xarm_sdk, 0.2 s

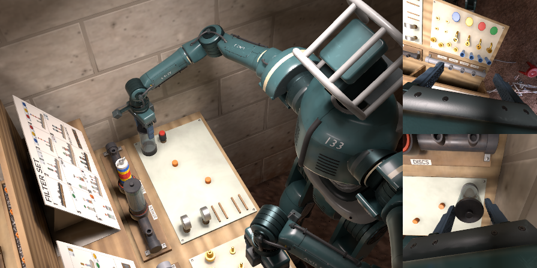R 407 -559 122, 0 0 -100, 18 -98 0, 65. L 406 199 413, 0 0 -100, 0 100 0, 110. Base. Camera 721 586 1530, -27 -57 -78, -88 48 -5
right.set_servo_cartesian([407.3, -558.8, 122.5, -179.7, -0.1, 10.6])
right.set_gripper_position(501)
left.set_servo_cartesian([406.1, 199.0, 413.2, -180.0, 0.0, -180.0])
left.set_gripper_position(850)
base.move(0.0, 0.0, 0.0)

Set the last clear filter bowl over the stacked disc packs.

right.set_servo_cartesian([407.3, -558.9, 122.3, -179.8, -0.2, 10.6])
right.set_gripper_position(405)
left.set_servo_cartesian([406.1, 198.9, 413.3, -180.0, 0.0, -180.0])
base.move(0.1, -0.1, 0.0)
